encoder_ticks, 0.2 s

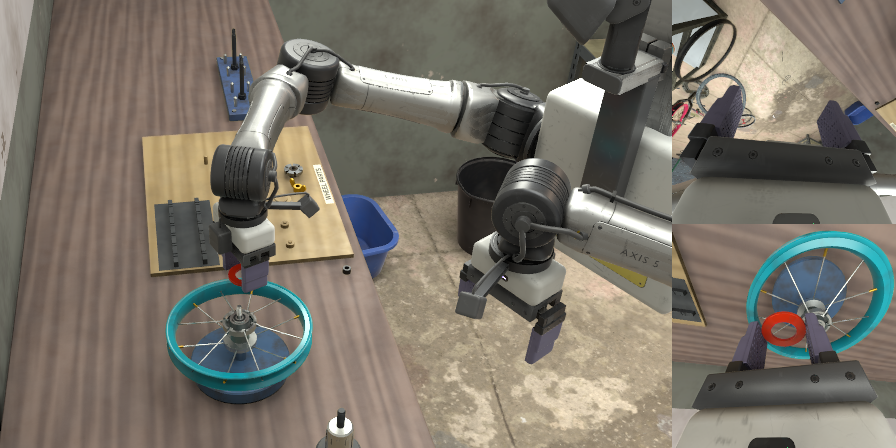R joints 107 41 -101 84 -77 91 -131, 592 -265 1001, -1 0 -100, 12 99 0, 49. L joints 122 32 -98 94 118 -97 62, 500 136 1140, 0 0 -100, 0 -100 0, 94. Torso joints 223. Base. Camera 1157 561 1830, -54 -60 -60, -77 64 5
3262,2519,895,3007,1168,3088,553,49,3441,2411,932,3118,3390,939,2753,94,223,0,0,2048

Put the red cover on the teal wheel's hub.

3261,2439,886,2912,1182,3083,533,39,3440,2412,932,3119,3390,941,2754,94,223,0,0,2048
